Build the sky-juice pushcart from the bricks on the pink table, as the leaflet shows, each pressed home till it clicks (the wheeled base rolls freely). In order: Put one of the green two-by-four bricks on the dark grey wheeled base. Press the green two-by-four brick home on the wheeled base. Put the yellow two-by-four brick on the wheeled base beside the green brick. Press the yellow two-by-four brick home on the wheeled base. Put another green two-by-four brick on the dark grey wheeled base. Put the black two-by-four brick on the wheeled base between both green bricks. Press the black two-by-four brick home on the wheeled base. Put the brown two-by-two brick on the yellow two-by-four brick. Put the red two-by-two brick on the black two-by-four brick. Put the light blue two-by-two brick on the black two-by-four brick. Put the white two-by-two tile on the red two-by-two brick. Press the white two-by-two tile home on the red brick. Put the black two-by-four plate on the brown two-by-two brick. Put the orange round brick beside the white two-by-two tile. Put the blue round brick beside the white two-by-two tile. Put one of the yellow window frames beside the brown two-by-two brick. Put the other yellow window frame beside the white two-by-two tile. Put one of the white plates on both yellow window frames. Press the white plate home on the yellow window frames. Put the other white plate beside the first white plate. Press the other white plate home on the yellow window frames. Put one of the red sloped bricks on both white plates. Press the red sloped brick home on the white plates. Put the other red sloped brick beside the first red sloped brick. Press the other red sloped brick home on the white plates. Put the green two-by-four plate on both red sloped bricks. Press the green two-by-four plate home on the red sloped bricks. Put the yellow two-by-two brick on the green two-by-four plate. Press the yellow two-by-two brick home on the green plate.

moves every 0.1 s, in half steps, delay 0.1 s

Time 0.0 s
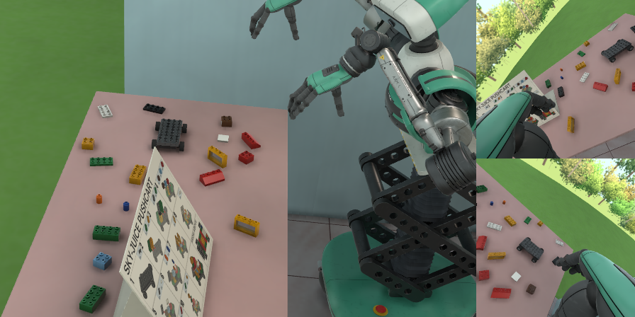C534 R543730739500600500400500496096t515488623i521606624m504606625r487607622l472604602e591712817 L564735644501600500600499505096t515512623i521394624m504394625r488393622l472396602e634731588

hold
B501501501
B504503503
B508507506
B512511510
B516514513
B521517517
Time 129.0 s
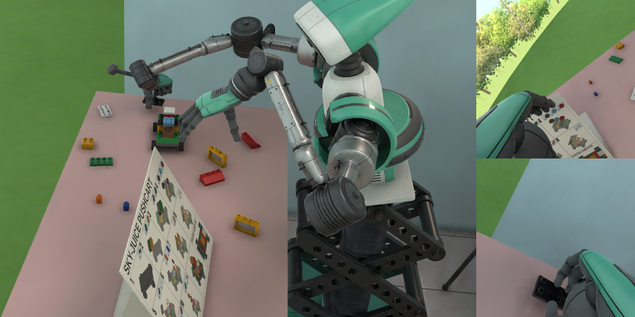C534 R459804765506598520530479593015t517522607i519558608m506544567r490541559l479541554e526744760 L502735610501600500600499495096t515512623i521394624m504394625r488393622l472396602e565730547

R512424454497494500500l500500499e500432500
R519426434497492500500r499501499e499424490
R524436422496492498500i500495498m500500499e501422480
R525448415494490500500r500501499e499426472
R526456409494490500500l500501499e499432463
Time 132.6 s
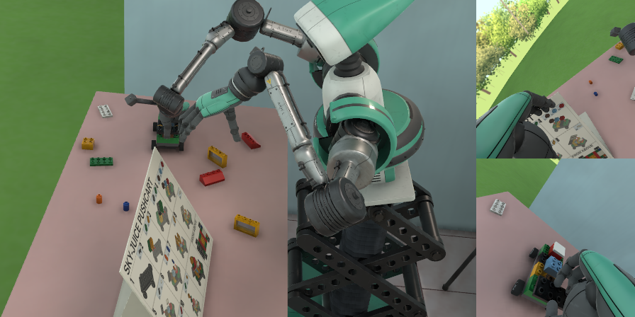C534 R473795708503599514505486599014t516523608i518558609m506544564r490542557l478542552e521719735 L502735610501600500600499495096t515512623i521394624m504394625r488393622l472396602e565730547

R501508501499500499500
hold
R500500500501500499500
R500498500
R500498500503500500500
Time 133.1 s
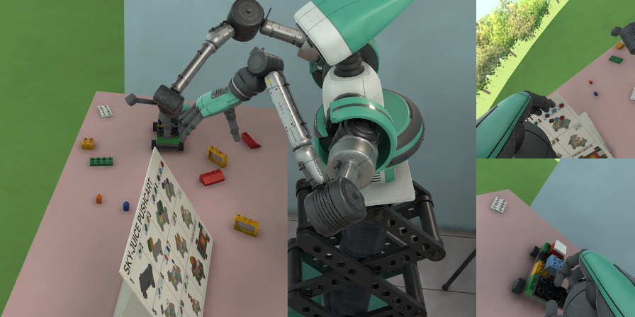C534 R474796708504599513505487599014t517523608i519559608m506545563r489543557l478542551e521720736 L502735610501600500600499495096t515512623i521394624m504394625r488393622l472396602e565731547

hold
hold
hold
hold
R501502501493502501500
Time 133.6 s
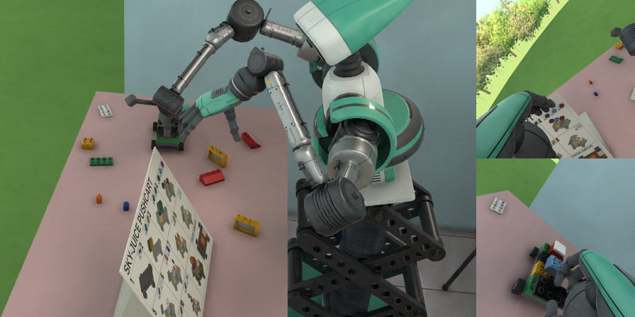C534 R474796708504599514505486599014t517523608i519559609m506545563r489543557l478542551e521720735 L502735610501600500600499495096t515512623i521394624m504394625r488393622l472396602e565731547

R501502501486504502500
R501502504486504502500
R501502501
R500500500500500500500
R500500497504498499500t499505496i501492497r500500499
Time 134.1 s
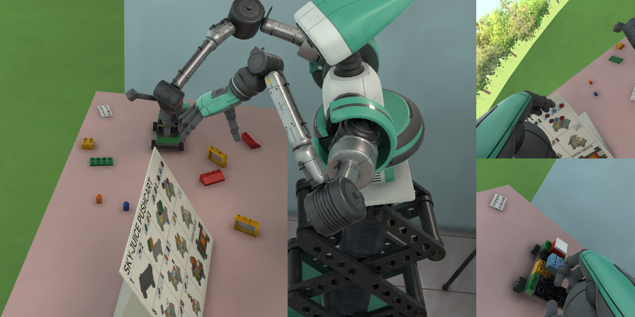C534 R473796709502600507508493599014t517523608i519559608m506545563r489543557l478542551e522719739 L502735610501600500600499495096t515512623i521394624m504394625r488393622l472396602e565730547

hold
R500500500503500500500
R501500501
hold
hold
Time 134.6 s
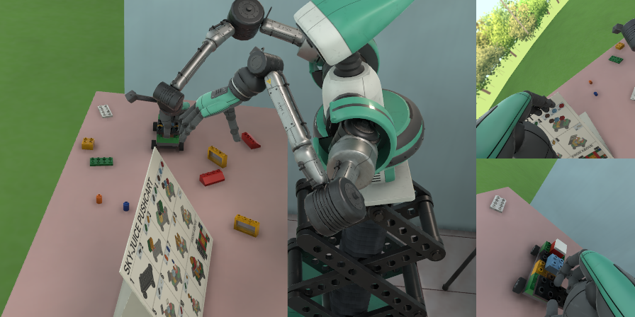C534 R473796708503600509507491599014t516524607i518559609m506545563r490543556l478542551e521720738 L502735610501600500600499495096t515512623i521394624m504394625r488393622l472396602e565731547

hold
R501502499506500500500
R501502499508500500500
R500502497507500499500
R500502500
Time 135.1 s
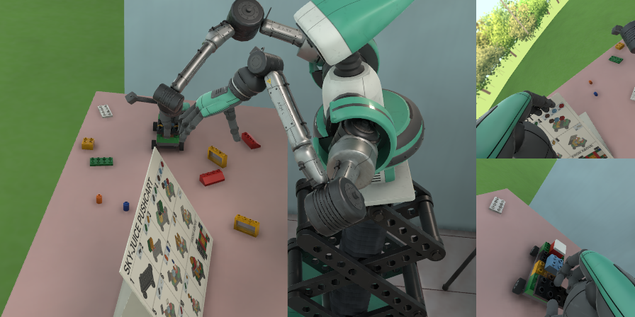C534 R473796708502599513507487599014t516524607i518560609m506545563r490543556l478542551e521720736 L502735610501600500600499495096t515512623i521394624m504394625r488393622l472396602e565731547

R500500503500500500500
R500500503497500500500
hold
hold
hold
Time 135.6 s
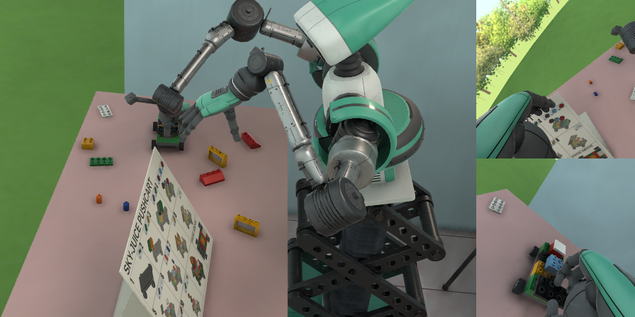C534 R473796708503599512507488599014t516524607i518560609m506545563r490543556l478542551e521720736 L502735610501600500600499495096t515512623i521394624m504394625r488393622l472396602e565731547

hold
hold
hold
hold
R500502500506500500500
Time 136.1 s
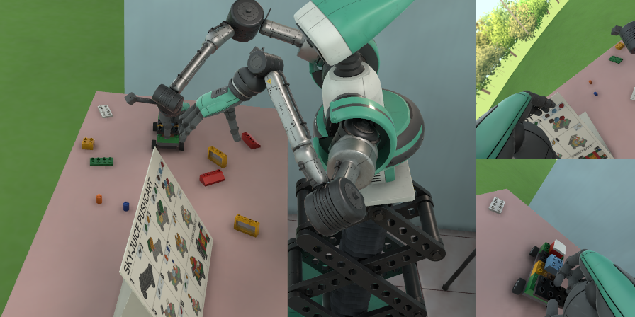C534 R473796708503599512507488599014t516524607i518560609m506545563r490543556l478542551e521720736 L502735610501600500600499495096t515512623i521394624m504394625r488393622l472396602e565731547

R501504499508500500500
R501504499508500500500
hold
R501502501500500500500
R501500501497500500500
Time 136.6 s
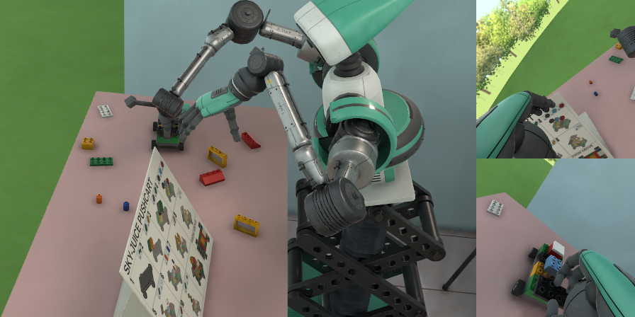C534 R473796708503598517507483598014t516524607i518560610m506545563r490543556l478542551e521721734 L502735610501600500600499495096t515512623i521394624m504394625r488393622l472396602e565731547

hold
R500500500
hold
hold
hold
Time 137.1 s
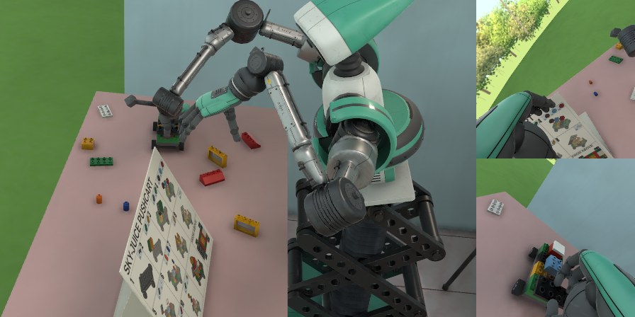C534 R473796708503599516507484598014t516524607i518560610m506545563r490543556l478542551e521721734 L502735610501600500600499495096t515512623i521394624m504394625r488393622l472396602e565731547

R500498500t500502499i501495498
R500496500t501500500i500499500
R500494500t500499500i500501500
Rt500498500i500502500e502492496
R501496501t499497500i499503500
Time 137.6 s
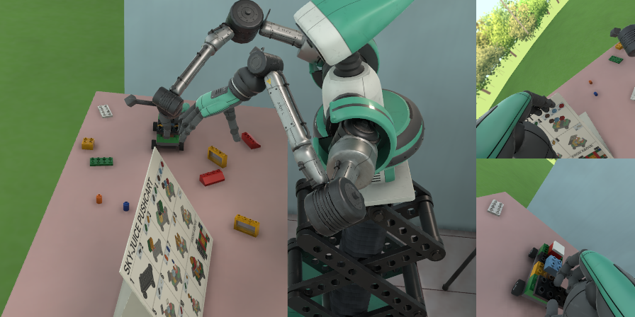C534 R473795708503599516507484598014t516524607i518560610m506545563r490543556l478542551e521720734 L502735610501600500600499495096t515512623i521394624m504394625r488393622l472396602e565731547

R501496501t499494500i499510499m500499504r500499504l500499503
R500490500t498489505i498515498m500498507
R500480500t499492504i498513498m500498507r500498507l501498506
R500464500t500496501m500500506r500500504
R500456500t501502497m500500504r500501503l500500503
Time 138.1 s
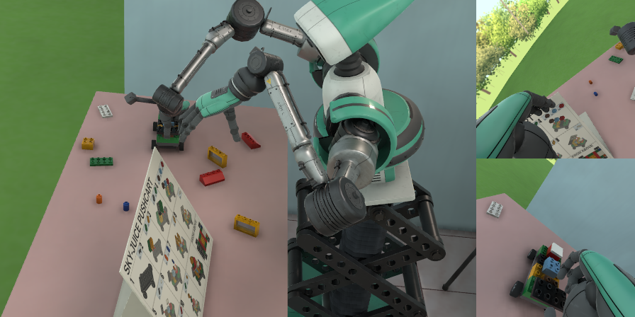C534 R473793708503599516507484598031t515513611i516575608m506543569r490541561l478540555e521718734 L502735610501600500600499495096t515512623i521394624m504394625r488393622l472396602e565730547

R500468500t501504496m500500503r500500502l500500502
hold
Rm500500501
Rr500499501l501500501
hold
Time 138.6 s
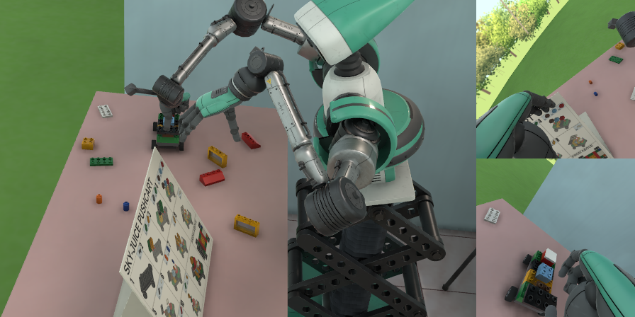C534 R473787708503599516507484598029t516516607i516577608m506543574r490541565l478539559e522716735 L502735610501600500600499495096t515512623i521394624m504394625r488393622l472396602e565730547

Rt501500501i500501502
Rt502496508i499507510
Rt503487515i498517516
Rt497477515i499522513r500500501
Rt498477508i501516506
Rt498486501
Rt500494498i501504499
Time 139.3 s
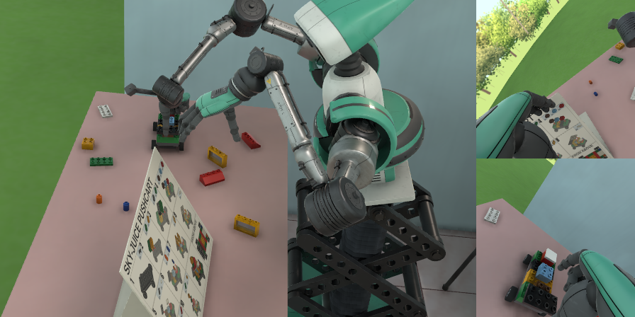C534 R473787708503599516507484598067t516491624i515603625m506543574r490540566l479539559e522716735 L502735610501600500600499495096t515512623i521394624m504394625r488393622l472396602e565730547

hold
hold
hold
R501496499t499506502i500498501
R500492497500498500500t500513502i500493502
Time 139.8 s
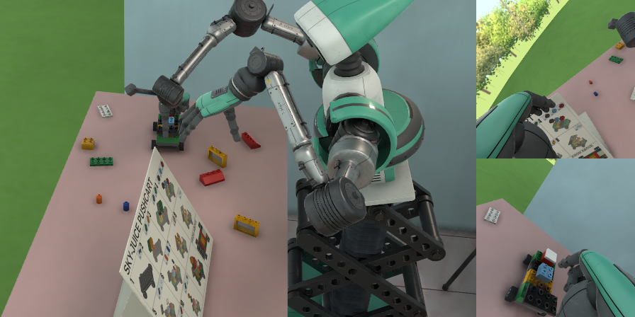C534 R473787708503599516507484598071t516488623i515606624m506543574r490540566l479539559e522716735 L502735610501600500600499495096t515512623i521394624m504394625r488393622l472396602e565730547

R493488490499490501500t500517501i500489501
R487486480497482503500t500512500i500488501
R479488465496472504500t500510500i500489500
R475492455497464506500t500511500i500488500
R471496451497460506500t500514500i500489500e502488479
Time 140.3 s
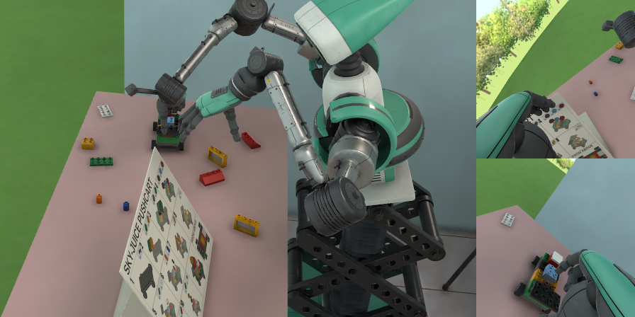C534 R470785703499599514493486599043t515508625i515589626m506543574r490540566l479539559e523714734 L502735610501600500600499495096t515512623i521394624m504394625r488393622l472396602e565730547

R471498451495460507500t500512500i500489500e502488482
R470500449494460505500t500509500i500488500e502492485
R470502449494460505500t500501499i500496499
R468502450493460504500t500513497i501485497m500500498r500500498l500500498
R470504449493458504500t500501500i500497500m500500501r501500500l501500500e497512503
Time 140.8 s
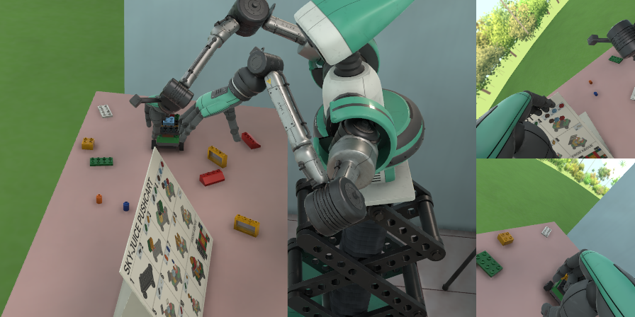C534 R462785690490599508460488591022t515522624i515573625m506543574r490540566l479539559e523713729 L502735610501600500600499495096t515512623i521394624m504394625r488393622l472396602e565730547

R468504450493458504500t501509499i501490499m500500499r500500499l500500499e494520508
R468506450493460504500t500495501i499504501m500500501r500500501l500500501
R467506449493460504500
R468510448491460502500
R467510449491460502500
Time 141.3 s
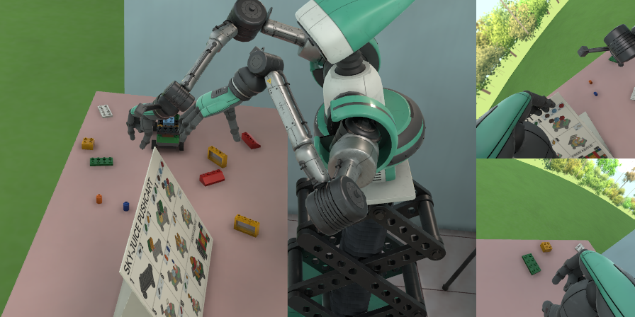C534 R454786677487599499431492572017t515524624i515570625m506543574r490540566l479539559e522716729 L502735610501600500600499495096t515512623i521394624m504394625r488393622l472396602e566730547

R466510450491460502500
R468510450493460501500
R468512450492460500500
R467512449492460500500e495520491
R466514450492460500500e495522488
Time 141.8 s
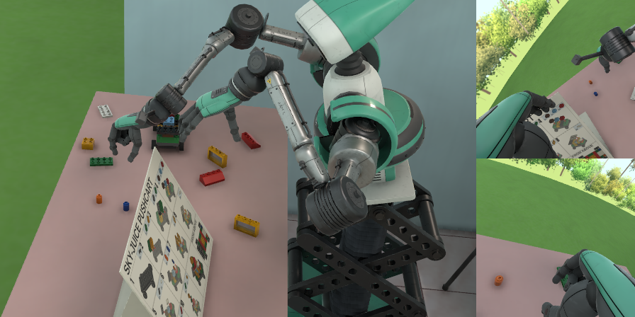C534 R445789662489599487409496541019t515523624i515570625m506543574r490540566l479539559e520722727 L502735610501600500600499495096t515512623i521394624m504394625r488393622l472396602e566730547

R466514450492460500500e495528486
R466512450490460498500
R468518450490460498500
R470524452493462498500e496562474
R472528460493468498500e497566473
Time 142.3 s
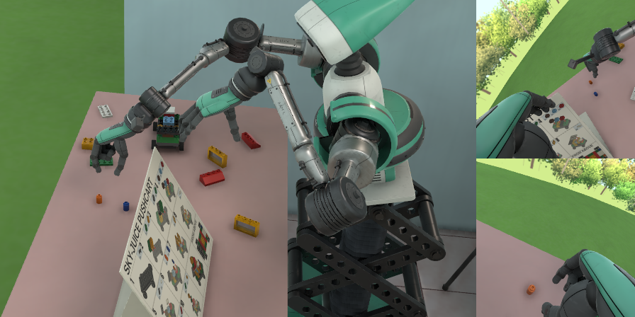C534 R437793651496598479401499510019t515523624i515570625m506543574r490540566l479539559e519729723 L502734610501600500600499495096t515512623i521394624m504394625r488393622l472396602e566730547

R480532472496478498500e501560475
R488524484497486500500e504540480
R496520493497494500500e503528489
R499514496e502520496
R499510499e501516499
